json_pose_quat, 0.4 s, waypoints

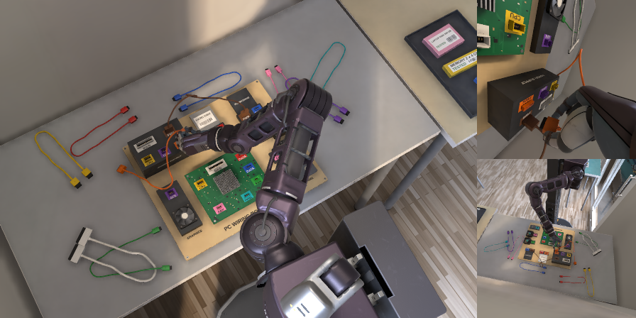R 81 -591 137, 15 -89 -44, 95 25 -19, 10, tips 13 24 104, 14 56 105, 6 38 53, -8 36 47, -18 35 43. Base. Camera 294 87 1583, -20 -35 -92, -90 43 3
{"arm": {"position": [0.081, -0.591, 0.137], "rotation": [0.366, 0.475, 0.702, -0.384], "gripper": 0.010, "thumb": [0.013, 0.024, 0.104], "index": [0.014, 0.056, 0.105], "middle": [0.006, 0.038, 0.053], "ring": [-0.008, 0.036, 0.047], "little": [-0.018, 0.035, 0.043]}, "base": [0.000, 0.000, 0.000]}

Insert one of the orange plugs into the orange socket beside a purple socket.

{"arm": {"position": [0.087, -0.592, 0.117], "rotation": [0.374, 0.585, 0.635, -0.338], "gripper": 0.000, "thumb": [0.015, 0.032, 0.102], "index": [0.014, 0.047, 0.103]}, "base": [0.000, 0.000, -0.001]}
